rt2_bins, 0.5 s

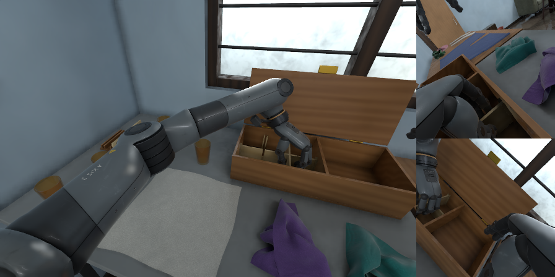R 529 -320 227, -1 0 -100, 99 17 -1, 96, tips 17 -13 122, 29 106 123, 6 107 125, -18 107 121. L 598 -88 60, -14 -5 -99, 20 98 -8, 17, tips 17 -30 123, 25 -63 125, 6 -63 124, -14 -63 121. Base. Head 17 34. Camera 135 26 442, 79 24 -56, 30 -96 0

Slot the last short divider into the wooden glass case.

0 128 128 128 128 128 128 0 128 128 128 128 128 128 128 128 128 128 128 128 128 129 138 128 128 128 210 128 128 128 128 128 128 128 128 128 128 128 128 128 128 128 128 128
